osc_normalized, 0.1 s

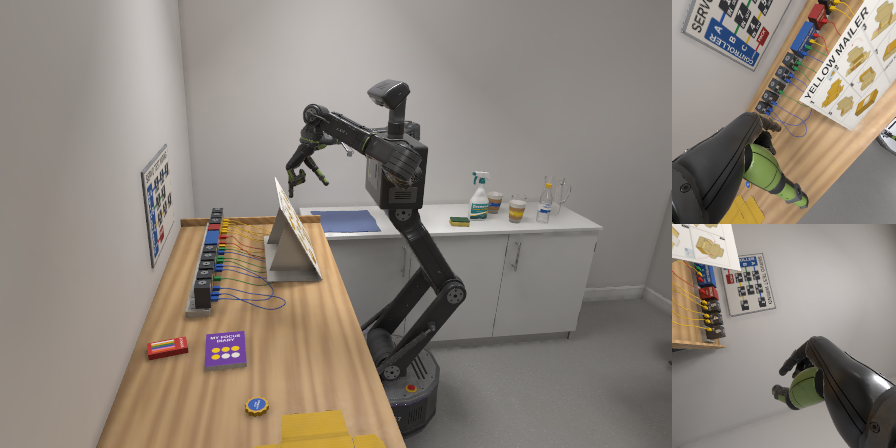R 317 -472 315, 80 -24 -54, 55 65 53, 7, tips 15 31 125, 15 62 126, 7 44 74, -10 40 66, -21 39 59. L 385 348 364, -33 23 -91, -90 22 38, 72, tips 15 12 123, 15 -106 124, 6 -43 74, -10 -40 67, -21 -39 60. Base. Camera 522 1772 781, -15 -93 -35, -99 15 3

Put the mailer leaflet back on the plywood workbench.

[0.000, 0.000, 0.000, 0.000, 0.000, 0.000, 0.85, 0.000, 0.000, 0.000, 0.000, 0.000, 0.000, 0.000, 0.000, 0.000, 0.000, 0.000, 0.000, 0.000, 0.000, 0.000, -0.025, 0.029, -0.002, 0.000, 0.000, 0.000, -0.49, 0.000, 0.000, 0.000, 0.000, 0.000, 0.000, 0.000, 0.000, 0.000, 0.000, 0.000, 0.000, 0.000, 0.000, 0.000, 0.000, 0.000, 0.000]
